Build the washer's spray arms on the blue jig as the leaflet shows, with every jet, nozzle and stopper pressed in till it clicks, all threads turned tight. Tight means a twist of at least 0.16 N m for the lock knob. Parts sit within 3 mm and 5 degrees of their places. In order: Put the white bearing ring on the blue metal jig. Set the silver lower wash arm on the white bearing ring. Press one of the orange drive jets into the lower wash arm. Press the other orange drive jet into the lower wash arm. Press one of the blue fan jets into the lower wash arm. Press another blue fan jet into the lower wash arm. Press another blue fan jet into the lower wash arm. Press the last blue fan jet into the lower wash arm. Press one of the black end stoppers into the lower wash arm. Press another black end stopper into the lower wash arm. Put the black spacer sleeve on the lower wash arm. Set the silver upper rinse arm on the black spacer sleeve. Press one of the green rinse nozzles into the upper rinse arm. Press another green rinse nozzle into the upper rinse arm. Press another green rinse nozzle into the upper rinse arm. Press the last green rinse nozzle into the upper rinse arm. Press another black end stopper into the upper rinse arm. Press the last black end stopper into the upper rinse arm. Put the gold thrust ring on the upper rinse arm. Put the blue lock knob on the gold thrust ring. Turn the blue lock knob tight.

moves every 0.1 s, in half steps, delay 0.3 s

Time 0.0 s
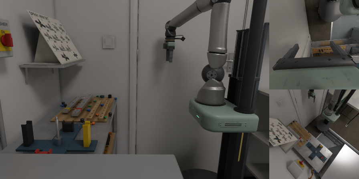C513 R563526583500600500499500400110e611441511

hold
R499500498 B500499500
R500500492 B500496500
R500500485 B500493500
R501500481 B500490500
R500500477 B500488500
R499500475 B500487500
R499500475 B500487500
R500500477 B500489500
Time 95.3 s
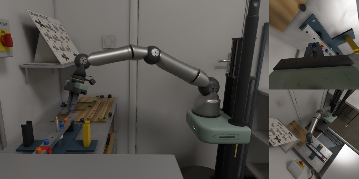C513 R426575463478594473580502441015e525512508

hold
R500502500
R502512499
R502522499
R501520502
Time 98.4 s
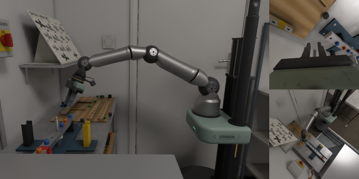C513 R416576485463589476566507425025e525511518

R449510608491526519500
R451512607489524520500
R451512607487524520500
R451512607486524518500
R451510601486522518500
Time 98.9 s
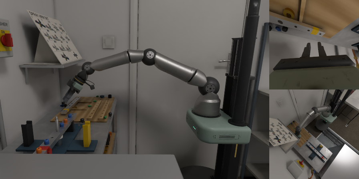C513 R400579518440578480541509409025e524516531

R457510591488518518500
R465508576492514515500
R473506553493512510500
R481504536494508508500
R491502519
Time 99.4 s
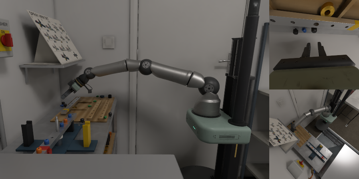C513 R388582543426565485523503403025e521532542

R498500507501502502500
hold
hold
R499520498500498500500
R499536498
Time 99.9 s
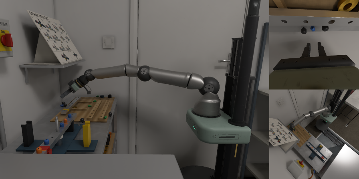C513 R384583552421560487516500401025e519542543

R500542500
R502536499
R500536500500498500500
R500534500
R500528500
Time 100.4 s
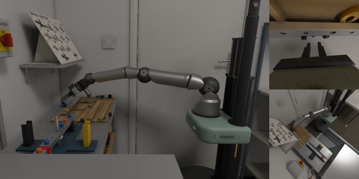C513 R384589552421560486517500401025e519544544

R500520500
R500514500
hold
hold
R500500500500500500476
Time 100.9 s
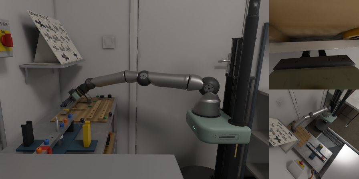C513 R384598552421560486518500402025e518550544

hold
hold
hold
hold
hold
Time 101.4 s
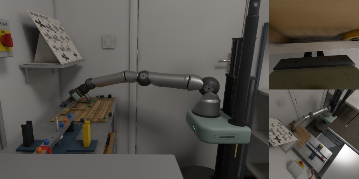C513 R384598552421560486518500402014e518550544

R499476498
R501452496498502499500
R507436481491506496500
R512436461482510495500
R520446432468518490500
R528464405458526483500
R532474391453532480500
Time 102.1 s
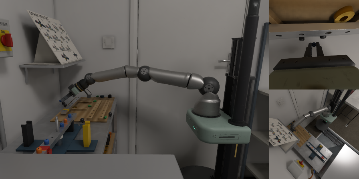C513 R385587549422560485515495401014e519542544

R533476387450534479500
R535478386450534479500
R533478389452534478500
R533478389454534476500
R533478387454534476500
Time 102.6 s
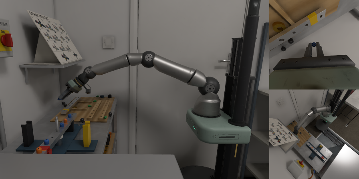C513 R393578521427566479484454412014e523519535

R533478387454536476500
R531478389456538475500
R533478387457538473500
R533478387459536472500
R531476389459538472500
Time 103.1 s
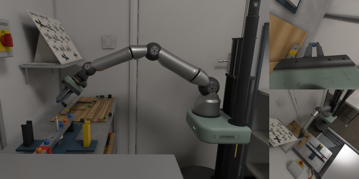C513 R402572494434570473450432446014e527507517

R531478389461540471500
R533478387461540471500
R533478387461540471500
R534478391464540468500
R531480389464540468500
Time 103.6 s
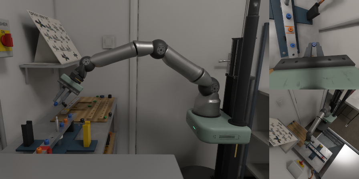C513 R412566459443575466419441503014e532504498

R531482389466542468500
R532486391466542468500
R528508401471538471500
R524532414477532475500
R517556441483522482500
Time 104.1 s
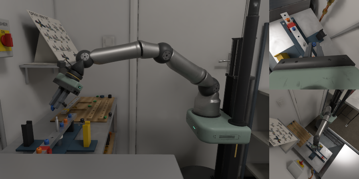C513 R421560428452579461418476551014e535508481

R508566469489512491500
R503558489
R501542496
R500518500500500500500
hold
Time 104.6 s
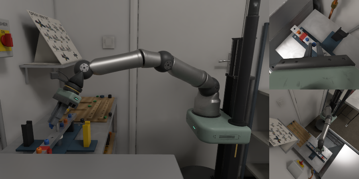C513 R426570412457580457429499570014e535517472

R501500502
hold
hold
R498506501508500508500
R498512501514500515500
R499514498511502509500
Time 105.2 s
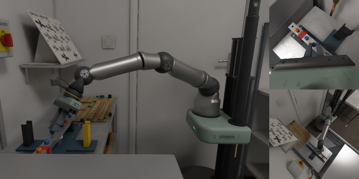C513 R426576411457580457429500570014e534518471

R500512500505502503500
R500514500
R502514499
R502518499
R502524499501500498500
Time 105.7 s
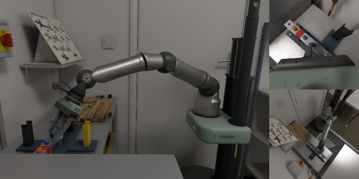C513 R426579411451579463430490571014e537518468

R502530501503500495500
R502532501
hold
R502526501
hold
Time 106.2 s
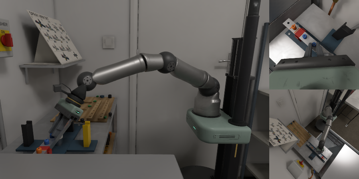C513 R426581411451579463430489570014e537518468

hold
R502518501
R502512499
R500506500501500498500
R500500500500500500510
hold
R500498500
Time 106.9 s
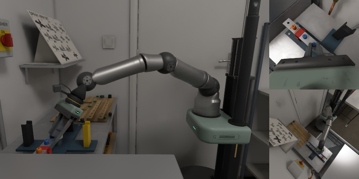C513 R426581411451579463430490571014e536519468

hold
hold
hold
R500480500
R502460501
R517452508
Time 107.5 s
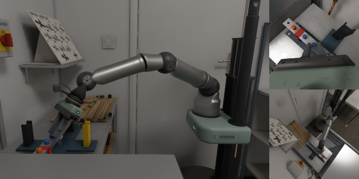C513 R426581412451579463430490571024e537518468

R530454517
R543462529498498501500
R554474543498496501500
R555488562496494499500
R549502578492490500505
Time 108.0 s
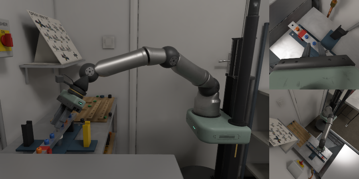C513 R429571413451579463430490571024e541510469

R542514592490486501500
R538518599488482501500e495456622
R535522602486480502500e487472632
R533524605486480502500
R533524605486480502500
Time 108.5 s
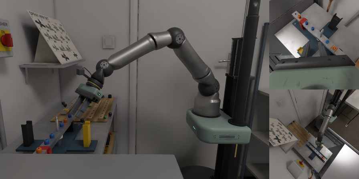C513 R443569432453576455425493565029e548489487

R531524605484482502500
R531524605485482504500
R531526605485482504500
R533526605485482504500
R533526605485482504500
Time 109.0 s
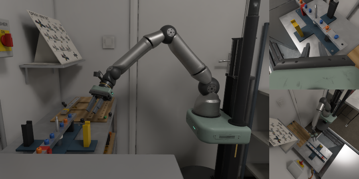C513 R453576460461568438414498552029e547485520

R533524605483482505500
R530524602485482504500
R527520588487484504500
R524518572488488503500
R517514553492492502500
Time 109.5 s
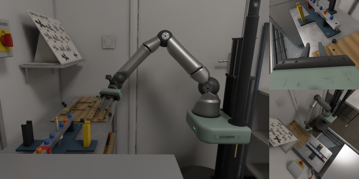C513 R462582490469556423407500537029e547490544

R510510537494494502500
R505504517
R502502506
hold
hold
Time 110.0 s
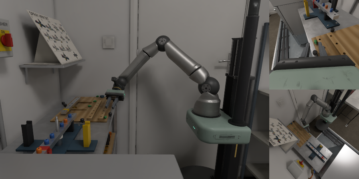C513 R467586507476548415404500527029e547496557

R500514500
R500526500
R500530500
R499528498
R500524500
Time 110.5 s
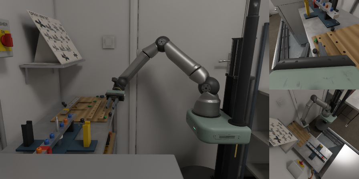C513 R468588508476547415404500527029e546497557

R500518500
hold
hold
R500500500500500500471
hold
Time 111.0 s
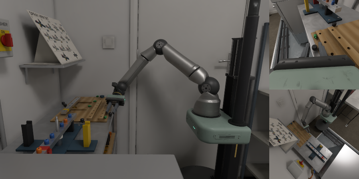C513 R468595508476547415404500527029e544502559

hold
hold
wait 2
R500478500
R498458494
R489458470500502500500
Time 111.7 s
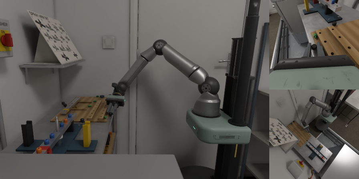C513 R468595508476547415404500527018e544502559

R479466439500504500500
R472472414500506500500
R468476399500510500500
R466480393500510500500
R467480395500510500500
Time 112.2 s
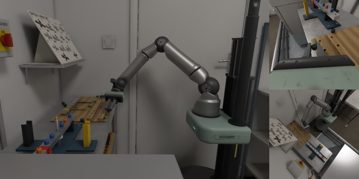C513 R466588504476547415404500528018e545497554

R465480396500510500500
R467478395501510502500e482502457
R465478396502510501500e481506455
R465480396500510500500e479508448
R466480393500508500500e478510442
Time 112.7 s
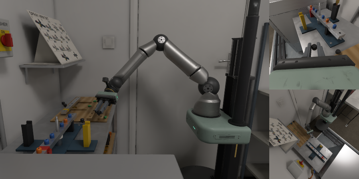C513 R456581473468547418407501536018e541495541

R466478393500510500500
R465478396500510500500
R465480396501510502500
R465480396501510502500
R465480396500510500500
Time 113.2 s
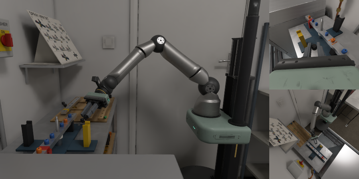C513 R447575443461548421410500544018e535497526

R464480394500510500500
R465480396501510502500
R463478396499510502500
R463480396498510501500
R463484396500510500500
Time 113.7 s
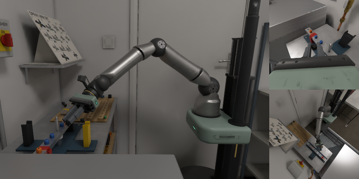C513 R437569413455548425414501552018e532503503

R466490400501510502500
R473516418
R479540441499504502500
R488548470
R495542489500502500500
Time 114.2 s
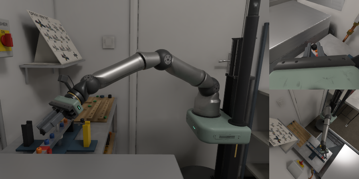C513 R428565385448547429419501559018e534518473

R498522499
hold
hold
hold
R500512500
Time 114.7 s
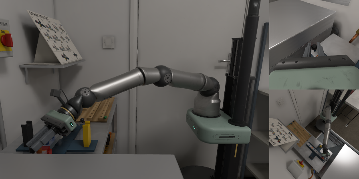C513 R425575376446547430421500561018e532534466

R500522500501500502500
R500522500
R501516502
R500514500504500499500
R500516500510500499500
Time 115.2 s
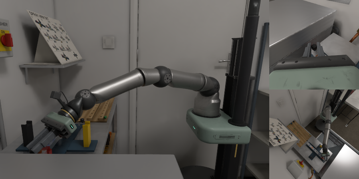C513 R425576376446547430421500561018e532534466

R500518500514500498500
R500524500512500497500
R501530502508500498500
R501530504505500496500
R501532504
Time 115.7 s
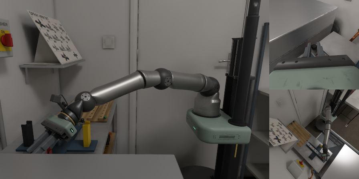C513 R425579376446549432421497561018e532537464

R501536504
R501534504
hold
R501528504505500495500
hold
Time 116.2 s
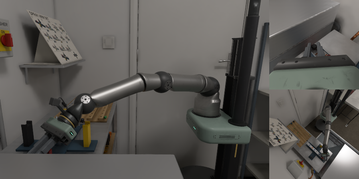C513 R425582376446552433420495560019e532540463

hold
R501518504499500496500
R501508504493500498500
R499498504489500499500
R499490504488500501510
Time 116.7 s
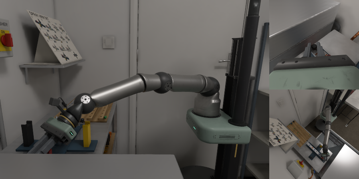C513 R425582376447552433420495560018e532541463

R499490504
R501494502496502499500
R500498500
hold
hold
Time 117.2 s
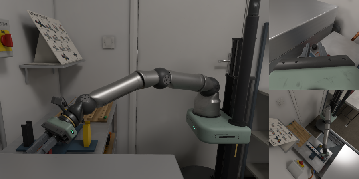C513 R425580377446547430420499560028e531536466

hold
R500478500
R502456501
R513440515
R521436531
R535430550
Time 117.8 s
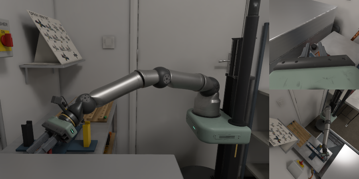C513 R425579377446546430421500561028e531535466

R543434565
R532446586501504498500
R516466603503510495500
R498488613505514495500
R483502617505516495500
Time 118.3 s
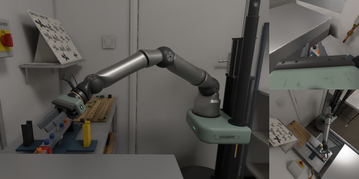C513 R431563385446546430421500561028e536509477

R473516620502518493500
R469522619502520493500
R464526618505520495500
R462528618503520495500
R462526618503520495500
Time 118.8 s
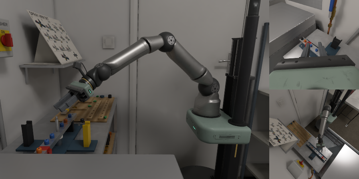C513 R431557418439550439430501571028e540494495

R462528617503520495500
R463528614503520495500
R460528619503522495500
R462526617501522498500
R464528616501522498500
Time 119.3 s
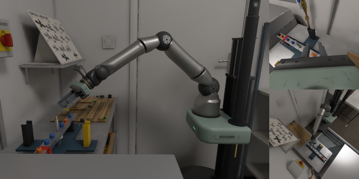C513 R421564450431555453445502583028e538494506

R464528616503522497500
R463528614504522499500
R462528617502522499500
R462526618500522500500
R461526615502520499500
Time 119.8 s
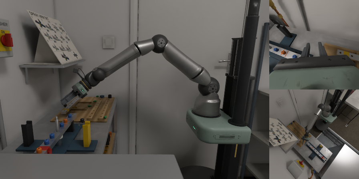C513 R410572483425558469463502593028e534498512

R462526617502520499500
R463526614500522500500
R465526614500522500500
R467524598502518501500
R472520585502516501500
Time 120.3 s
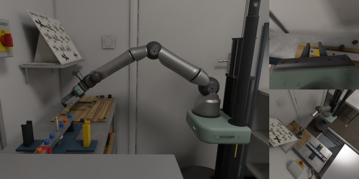C513 R399580515421559485482501598028e528507518

R480514564501512502500
R488508541501508502500
R493504521
hold
hold
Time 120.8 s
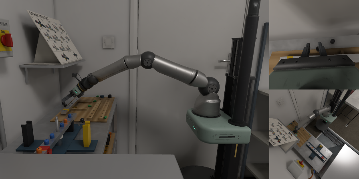C513 R391586541419559498498501600028e521520522

hold
R500514500
R501526502
R501532502
R500526500
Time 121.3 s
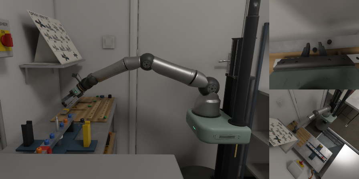C513 R390586543419558500500500600028e521522522

R500522500
R500516500500502500500
R500510500
hold
hold
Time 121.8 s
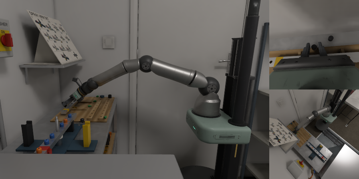C513 R390594544419558500501500600028e520525524

R500500500500500500472
hold
hold
hold
hold
